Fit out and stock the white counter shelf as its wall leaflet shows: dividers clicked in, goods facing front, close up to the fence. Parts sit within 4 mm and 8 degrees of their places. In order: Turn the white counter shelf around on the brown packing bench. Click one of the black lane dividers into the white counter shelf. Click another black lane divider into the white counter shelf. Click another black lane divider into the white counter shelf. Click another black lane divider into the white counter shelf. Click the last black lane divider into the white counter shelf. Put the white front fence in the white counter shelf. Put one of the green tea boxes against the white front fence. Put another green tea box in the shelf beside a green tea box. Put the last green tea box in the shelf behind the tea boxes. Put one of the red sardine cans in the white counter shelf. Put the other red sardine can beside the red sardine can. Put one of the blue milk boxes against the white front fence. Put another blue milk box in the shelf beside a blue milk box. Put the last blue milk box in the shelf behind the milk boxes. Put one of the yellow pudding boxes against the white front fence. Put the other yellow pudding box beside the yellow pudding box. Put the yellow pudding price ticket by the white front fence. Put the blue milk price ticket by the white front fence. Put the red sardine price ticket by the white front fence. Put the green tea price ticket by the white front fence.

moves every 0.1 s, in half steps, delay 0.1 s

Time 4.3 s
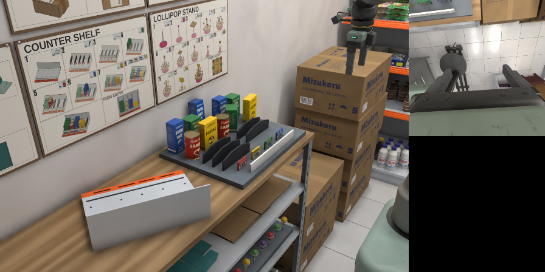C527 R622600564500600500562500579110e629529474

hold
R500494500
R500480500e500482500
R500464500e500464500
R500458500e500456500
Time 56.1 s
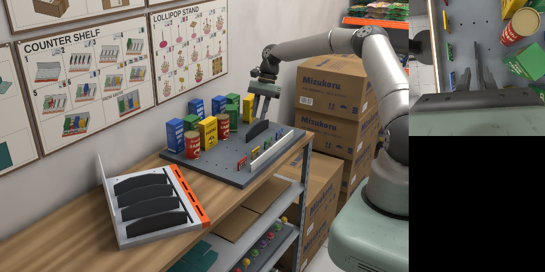C527 R545649578476592469421500561026e618570533

R498518500
R498536500
R498546500
R500542498
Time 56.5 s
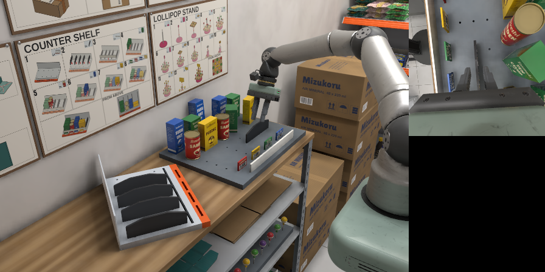C527 R544653578476592469421500561026e618572534

R500528498
R500514500
hold
hold
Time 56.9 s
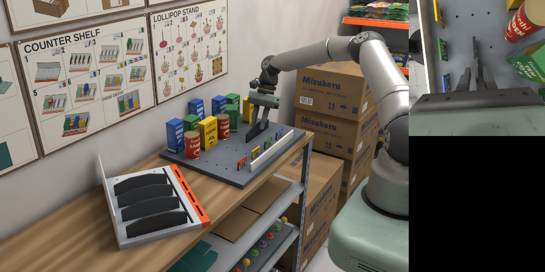C527 R544659578476592469421500561026e617575535

R500500500500500502474
hold
R500500500500500500500
R500500500
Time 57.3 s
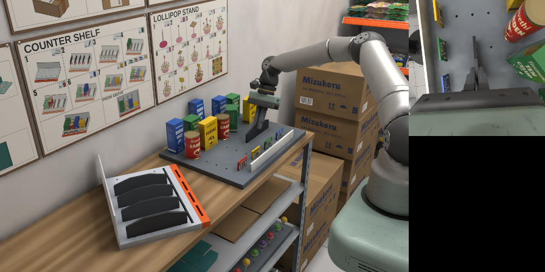C527 R544659578475592469421499561005e618575535

R500496500
R500476500
R496454498500502500500
R481438481500510500500e507460484
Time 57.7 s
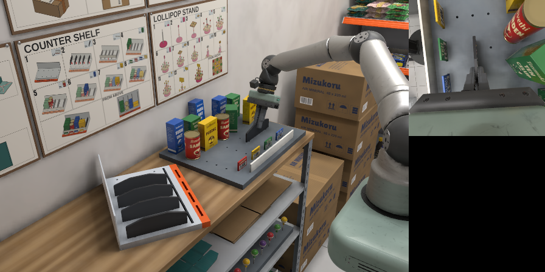C527 R544658578475592469421500561005e618574534

R462434460500516500500e505448478
R443446441500516500500e495444476
R432464426500514500500e483452479
R426480422498512500500
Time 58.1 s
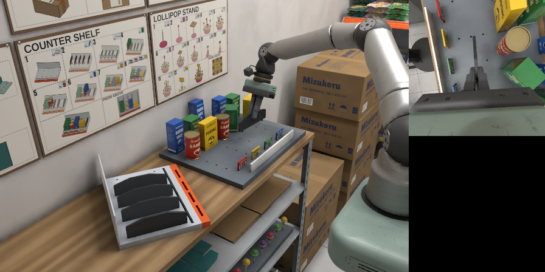C527 R536644570473592472427499569005e618563530

R426488420498512500500
R424494422500512500500
R424498424500512500500
R420498428500512500500
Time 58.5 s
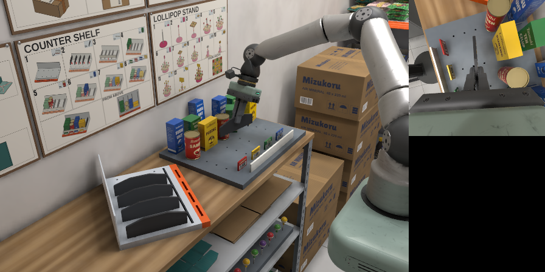C527 R522641555471592474433500575005e611555526

R416498431500512500500
R411498435500512500500
R409498441500512502500
R405498447500512502500e431502484
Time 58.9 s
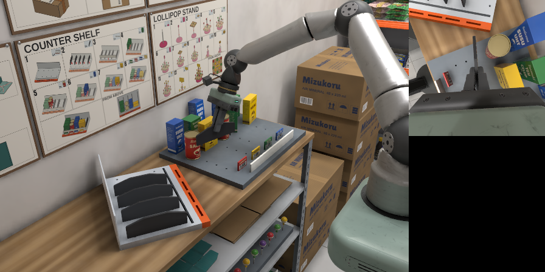C527 R501641537469592477442500581005e598551522

R402498453500514500500e425508484
R398498457500514500500
R396498460502512500500
R398498467502512500500
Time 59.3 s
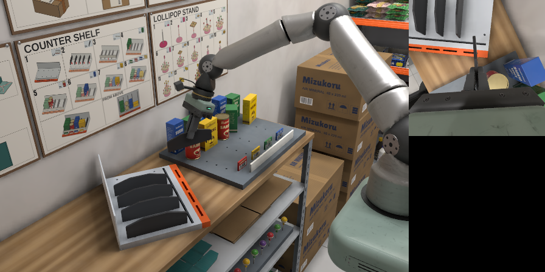C527 R480641526466592480450500587005e581552518

R395500470500512502500
R395508472500512502500
R397518473500512500500
R405536475502512500500
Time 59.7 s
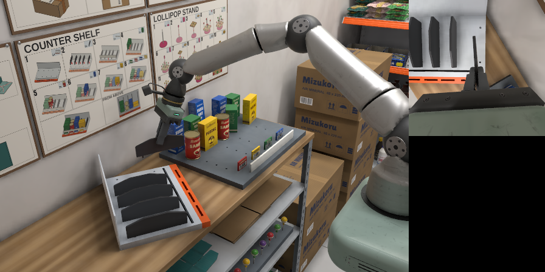C527 R456641519464592483458500591005e561559511

R419552480502512500500
R447556487
R476550495
R496530500
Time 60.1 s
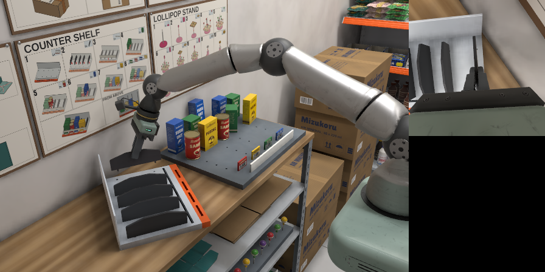C527 R440650514464592486465500594005e545572504

hold
R500500500
hold
R500502500
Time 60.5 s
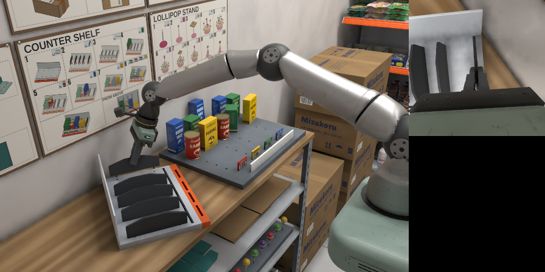C527 R438655514464592487465500594005e544574504

R500504500500500502500
R500510500498500502500
R500514500
R500518500
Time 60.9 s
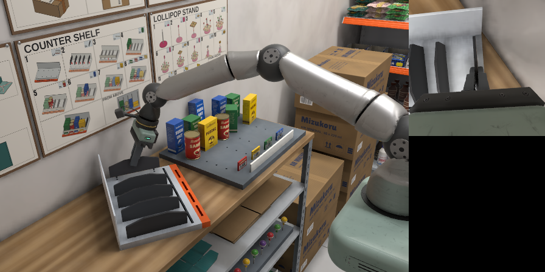C527 R438656514463592486465500594005e544575504

R500518500
R500518500
R500520500
R500528500
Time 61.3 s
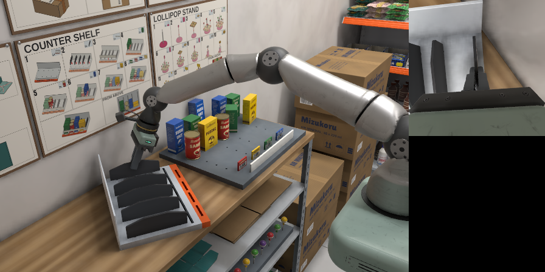C527 R438659514462592486465500594005e544577505

R500530500
R500526500
R500516500
R500506500
